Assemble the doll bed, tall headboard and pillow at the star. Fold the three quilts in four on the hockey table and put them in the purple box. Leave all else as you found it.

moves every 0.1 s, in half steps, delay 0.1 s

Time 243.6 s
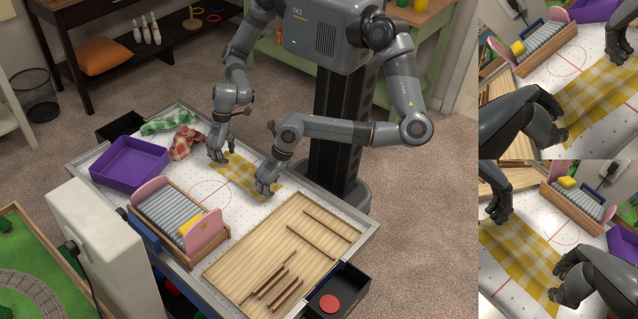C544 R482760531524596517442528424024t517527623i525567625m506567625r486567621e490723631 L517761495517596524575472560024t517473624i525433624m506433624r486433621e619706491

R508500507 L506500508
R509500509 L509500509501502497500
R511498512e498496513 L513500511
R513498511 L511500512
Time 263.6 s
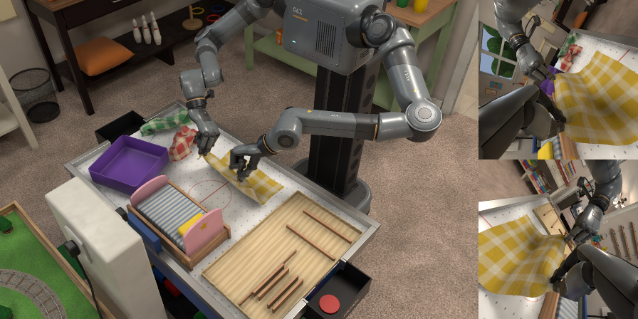C544 R464734507469590469567497426000t513541622i524549624m506545564r486543557e467703626 L493735478469590469580507440000t514459623i524449625m506455563r486457556e615687479

R493530495491500509500 L492530493491500509500
R495526496493500508500 L495526496495500507500
R498520496496500505500 L498518496496500505500
R499514498496500502500 L499514498497498504500
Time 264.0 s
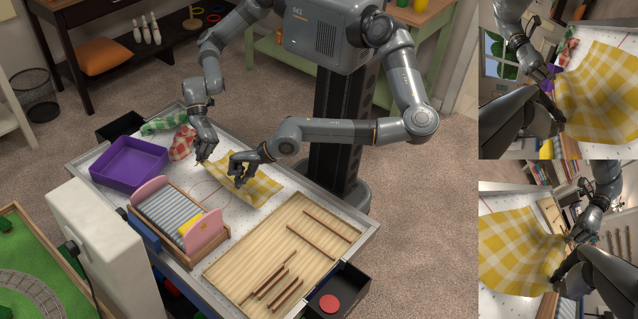C544 R462740505464586464567497426000t513541622i524549624m506545564r486543557e469706627 L492740477464586464579508439000t514459623i524449625m506455563r486457556e615691481

R500506500 L499508498
R498502501 L500502500498500501500
L500500500
hold
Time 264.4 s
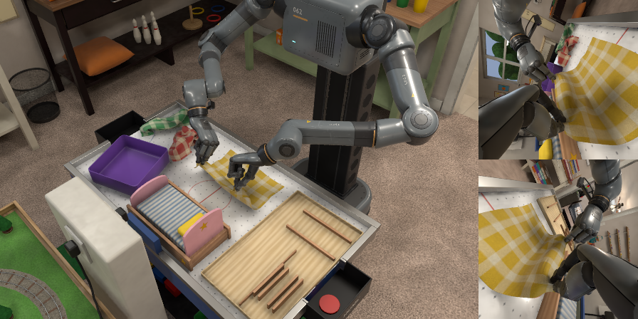C544 R462741505464586463567496426000t513541622i524549624m506545564r486543557e470706627 L491742476463585462579508440000t514459623i524449625m506455563r486457556e616693482

hold
hold
R505502504497500504500 L505500504498500501500
R510504511497500506500 L509502509496500505500
R515506515493500508500 L516506514493500508500
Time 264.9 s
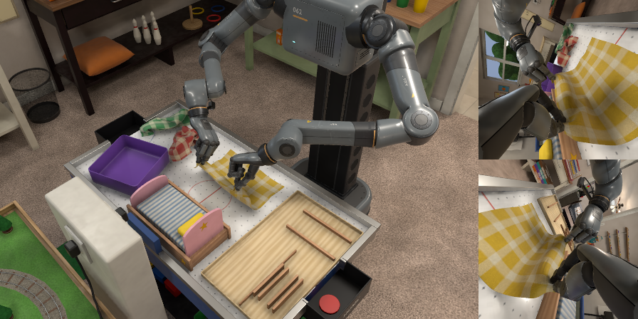C544 R462742506463585462567496426000t513541622i524549624m506545564r486543557e470707628 L492742477462584462579508440000t514459623i524449625m506455563r486457556e616693482

R519506519491500509500 L521508518491500509500
R525510526489500513500 L524510524488500511500
R526510529485500515500 L525510527487500514500
R529512530485502515500 L528512528485500515500
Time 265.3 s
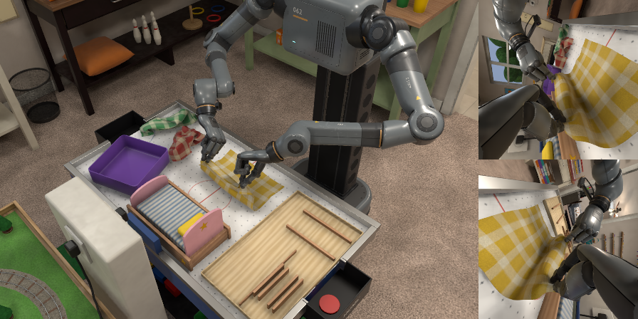C544 R467744511455577455568496427000t513542622i524549624m506545564r486543557e476711637 L497744482455577455578510439000t514459623i524449625m506455563r486457556e625700488

R529512530485502515500 L530514527485500515500
R528514528485500515500 L528516528485500515500
R528518528485500515500 L528516528487500514500
R528518528487500514500 L527518526487500514500
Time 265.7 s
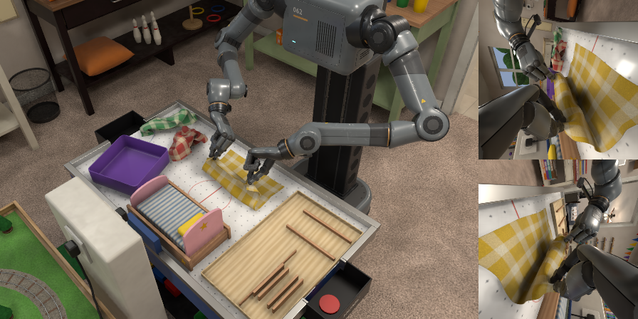C544 R473746517448567447568495427000t513542622i524549624m506545564r486543557e486716647 L503747488448567447577511437000t514459623i524449625m506455563r486457556e633708500

R526520529489500513500 L527520526487498514500
R525520527489500513500 L527522526489498513500
R525522526489500513500 L526522525488500511500
R526522525489500513500 L526522525488500511500
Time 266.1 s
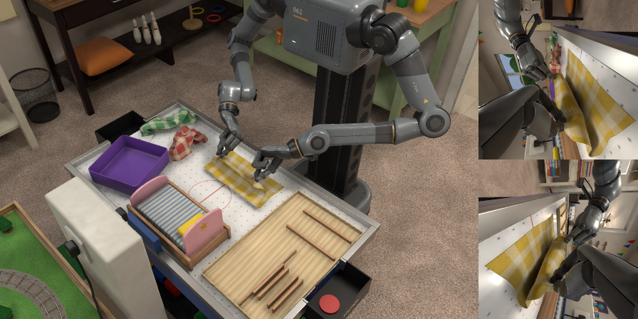C544 R478750522443558442569495427000t513542622i524549624m506545564r486543557e495718653 L507750493443558442577512437000t514459623i524449625m506455563r486457556e639713511

R525522526489502513500 L524522524489500510500
R521520523489502510500 L520520521491500509500
R516518519493500508500 L518516518491500509500
R511514512494500505500 L514512513494500505500
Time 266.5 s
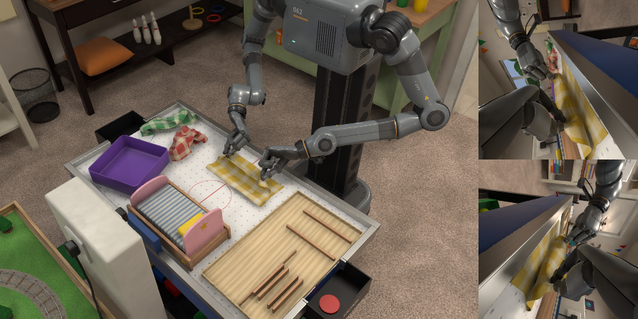C544 R483754527438548437569494428000t513543622i524549624m506545564r486543557e510721660 L513755498438548438575513436000t514458623i524449625m506455563r486457556e645718528

R509510509496500505500 L509510509496500505500
hold
L503502501
R498500501
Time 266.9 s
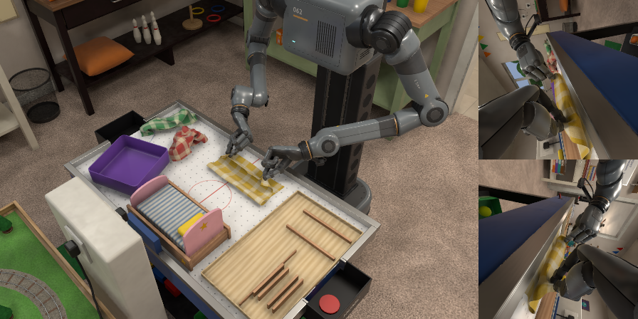C544 R484755528437545436569494428000t513543622i524549624m506545564r486543557e513721661 L514756499437545437575513435000t514458623i524449625m506455563r486457556e646718531

hold
hold
R501500502
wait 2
Ri499481491 Lt505484494
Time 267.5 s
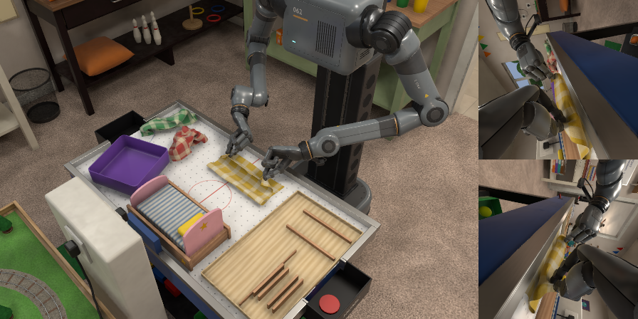C544 R484755528437545436569494428000t513543622i524549624m506545564r486543557e513721661 L514756499437546437575513435000t514458623i524449625m506455563r486457556e646718531

Rt505507497i499489495m500500502r500499502 Lt504491496i499512494m500500503r500501502
Rt505495500i501506500m500499507r500498506 Lt503504499i500494500m500500506r500503506
Rt504486502i501517502m500499507r500499507 Lt503513501i501487500m500501510r500501507
Rt505484502i502517500m500500506r500499505 Lt504515502i502486500r500500507
Ri501513500m500500506r500499505 Li501488500m500500505r500500506
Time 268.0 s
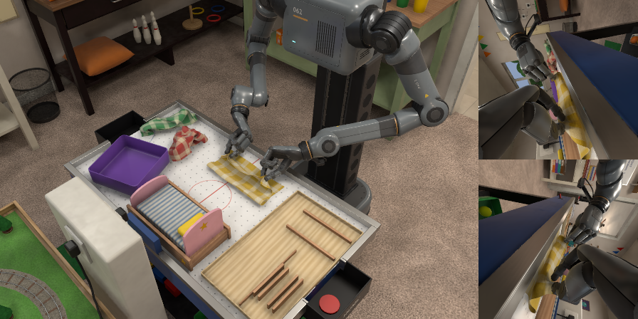C544 R484756528437545437569494428005t516532623i525562626m506544571r487541563e513721661 L514756499437546437575513435004t517468623i525439625m506456572r487459563e646718531

Rt500495500i500504499 Lt500505500i500495500m500500503
Rt500499500 Li500499500r500501502
Ri500499500 Li500501500m500500501
Ri500499500
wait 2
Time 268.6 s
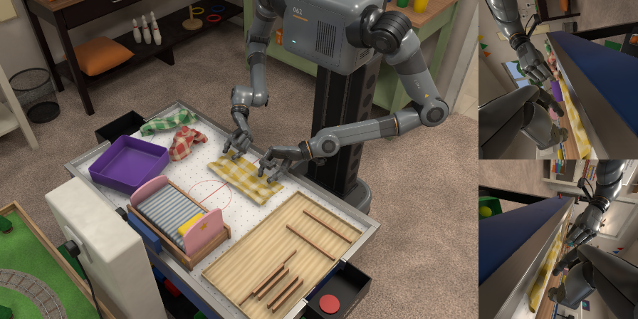C544 R484755528437545437569494428011t517527623i525566625m506544575r487540566e513721661 L514756499437546437575513435011t517473623i525435625m506456575r487460567e646718531

R504498503 L504498503
R506496508 L508496507
R512496514 L513494511
R514492518 L516494514
R517488520 L523490518
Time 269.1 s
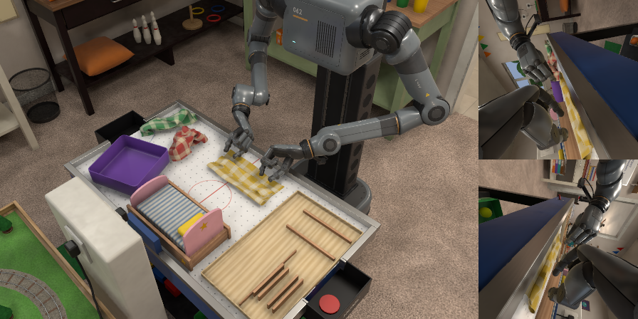C544 R486755531437545437569494428011t517527623i525565625m506544575r487540566e515720664 L516755501437546437575513435011t517473623i525435625m506456575r487460567e648717534

R518484522503500496500 L524482519503500496500
R517476520507500492500 L520476517507500492500
R513470516510500488500 L515470512511500490500
R508470511510500488500 L511470508511498490500
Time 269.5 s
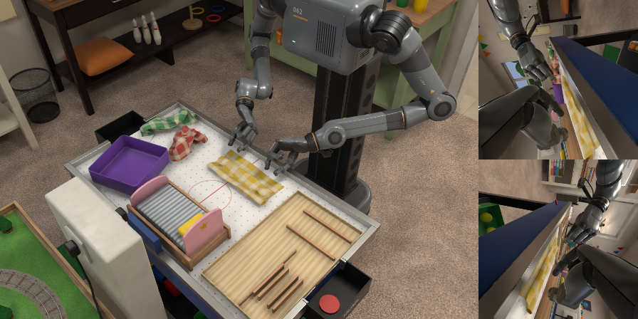C544 R490751535439548438569494428011t517527623i525565625m506544575r487540566e515717668 L520752504439549438575513436011t517473623i525435625m506456575r487460567e652714533

R506474508509500491500 L508474507509498491500
R505480504507500492500e488496502 L505482506507500492500
R505486504506500495500e494498501 L505486504
Re496498500 L503492501504500498500
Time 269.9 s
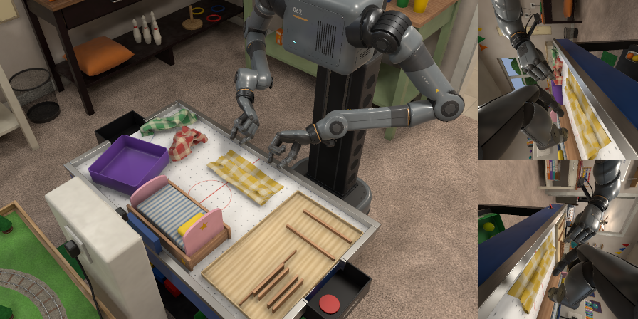C544 R491746537442557441568494427011t517527623i525565625m506544575r487540566e511715669 L522747506443557441577512437011t517473623i525435625m506456575r487460567e654710527

L502498499502500499500
R498500501
hold
hold
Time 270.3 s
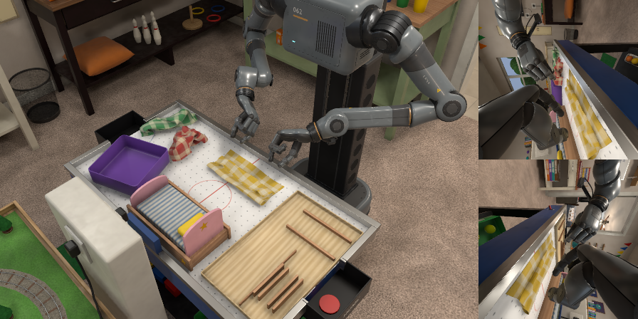C544 R491745537443558442568494427011t517527623i525565625m506544575r487540566e510714669 L523746506443558442577512437011t517473623i525435625m506456575r487460567e655709525

hold
Lt500501501i500498501
Lt500509502i501488502m500499511r500501505
Lt500523502i502476502m500488532r500499524
Lt500533499i503466498m500458546r499473549
Lt501529497i503474497m500445537r496445549
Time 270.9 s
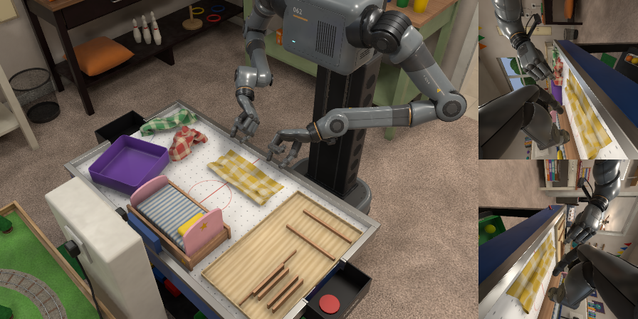C544 R491745537443558442568494427011t517527623i525565625m506544575r487540566e510714669 L523746506443558442577512437026t517482625i526423627m506455588r487462575e655709525

Lt500520496i502484497m500455517r495436528
Li501492498m500476502
Lm500487499
Lm500492500r499494498
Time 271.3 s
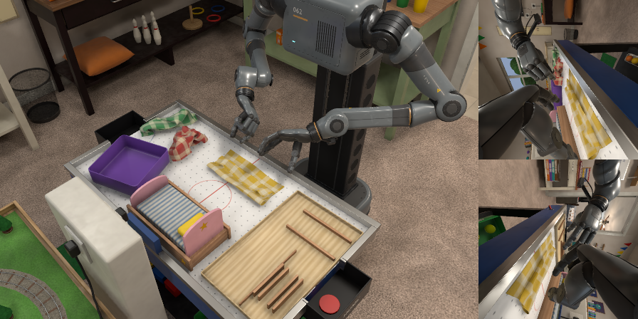C544 R491745537443558442568494427011t517527623i525565625m506544575r487540566e510714669 L523746506443558442577512437096t517511622i529395624m506401625r483399623e655709525

hold
Rt500497501i500505502m500500503r500500501
Rt499486502i502518503m500501518r500499512 Lr500499500
Rt500473501i503529501m500520539r500508536
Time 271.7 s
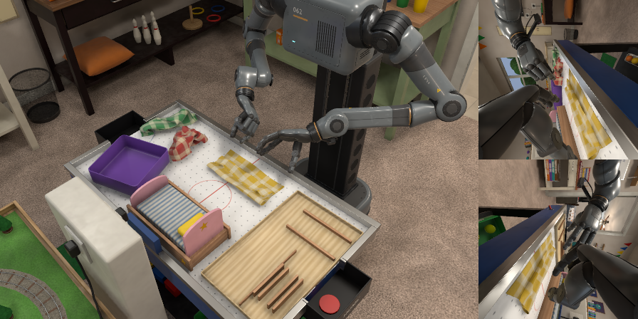C544 R491745537443558442568494427012t517526624i525567625m506544576r487540567e510714669 L523746506443558442577512437096t517513622i529395624m506393625r482394621e655709525

Rt500468499i503530498m500550544r497542552
Rt501473496i502522496m500560530r496559542
Ri501513497m500545511r496554518
Rm500521500r498527502
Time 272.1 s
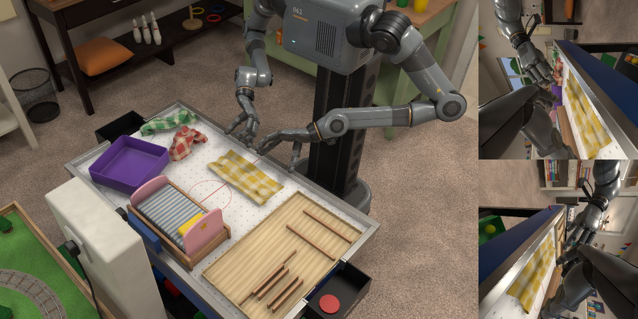C544 R491745537443558442568494427083t517494624i528600625m506585624r485574620e510714669 L523746506443558442577512437096t517513622i529395624m506393625r482393621e655709525

Rm500507499r499514498
Rt500499500r499508499
Rt500506502i500497501m500499500r500502499 Lt500495502i500502501m500501500r500502500
R499500498500504496500t500511502i499489501m500493500r501493499 L497500499502498499500t500486502i499507501m500507500r501507500
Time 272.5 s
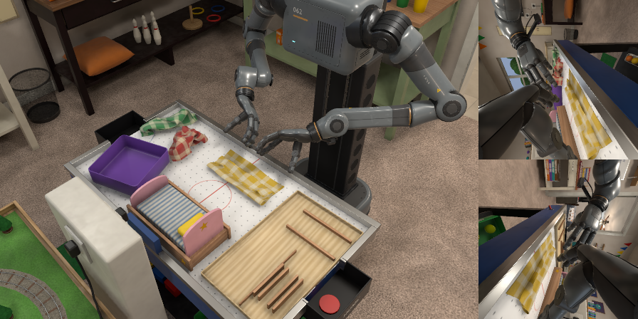C544 R491745537443558442568494427096t517488622i529606623m506607625r482605622e510714669 L523746506443558442577512437096t517513622i529395624m506393625r482393621e655709525

R495500496501506493500t500517501i499485501m500488500r501489500 L495500496506494499500t500482502i499512501m500512500r501512500
R492500493502510490500i499487500m500488500r501489500 L494500492511490499500i499512500m500512500r501512500
R490498489500514487500t499510500i499489500m500488500r501488500 L492498489515488499500t500490500i499510500m500512500r501512500
R489498488501518481500t499510500i499488500m500488500r501489500 L491498487519484497500t500490500i499511500m500512500r501512500
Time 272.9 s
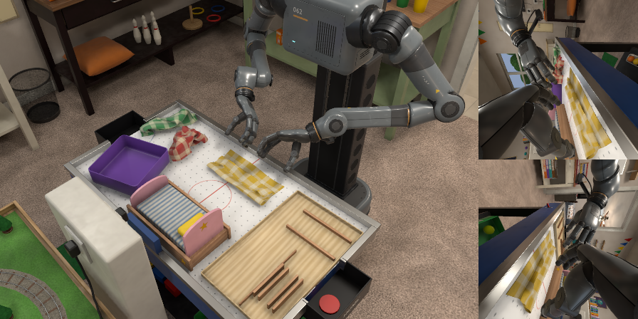C544 R490746537443561445565492424074t517503624i528591625m506596625r483595621e512716668 L522746505446561442579514441074t517496624i528407625m506404625r483404621e653711526

R486498487501520477500t500514500i499488500m500488500r501489500 L490500485521480498500t500488500i499511500m500512500r501512500
R484500486500524475500t500513500i499488500m500488500r501488500 L486500482523478497500t500489500i499510500m500512500r501512500
R483500484501524477500t500510500i500495500m500488500r501488500 L486498482523478497500t500491500i499511500m500512500r501512500
R483500484503524476500t500502500i500495500m500490500r501494500 L486498482523478497500t500502500i500501500m500501500r501506500
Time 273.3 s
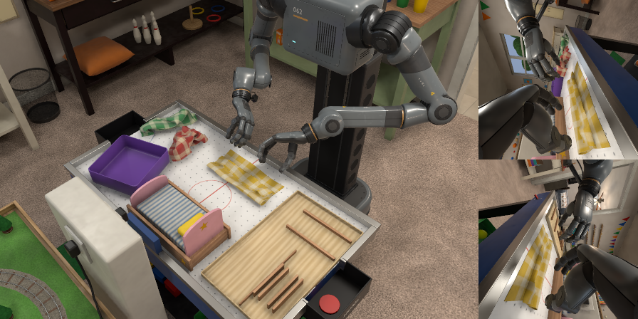C544 R488746534446570454550483415046t517517624i526577625m506581625r484581621e517721662 L520746502455571446587521455048t517484624i527420625m506418625r484419621e649715529

R483498484503524476500t500502500i500497500m500495500r500495500 L488500481525478496500t500496499i500504499m500502499r501506500
R483500484502524474500m500500499 L487500480525478496500t500499500i500504500m500504500r500502500
R483498484500524475500t500499500i500499500m500499500r500499500 L487498480523478497500t500496500m500505500r500503500
R483498484501524477500t500502500i500498500r500499500 L488500481523478497500t500498500m500504500
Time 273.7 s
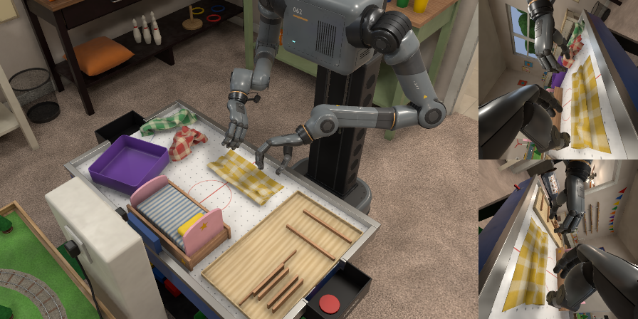C544 R484746531453581465531477408035t517521624i526572625m506573624r485573621e523726653 L517746498465581453593525474039t517480624i526426625m506424624r485427621e642720531

R484500486503524476500t501508498i500495499m500497500 L487498480523478497500t500495499i500503499m500501500
R481500485503524476500t500501500i500499500m500501500 L487500480523478497500t500499500i500500499m500502500
R481500485501524477500t500499500i500501500m500499500e493510465 L487500480523478497500
R481500485501522477500e475506474 L488500481523478497500i500499500
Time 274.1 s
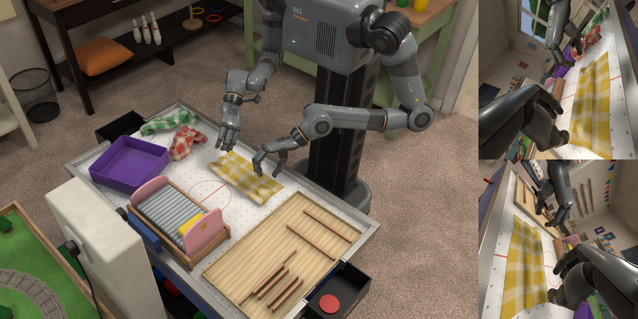C544 R481746528463589474509475403028t517525623i526569624m506571624r485572621e527730643 L515747494474589463596526495031t517477623i526430624m506427625r485429621e635725532

R482500487501522477500t500499500m500499500e471504475 L488500481523478497500
R484500486502524474500e471504475 L487500480523478497500
R483500484502524474500e468502474 L487500480523478497500
R481500485501524477500e467500476 L489500479525476496500
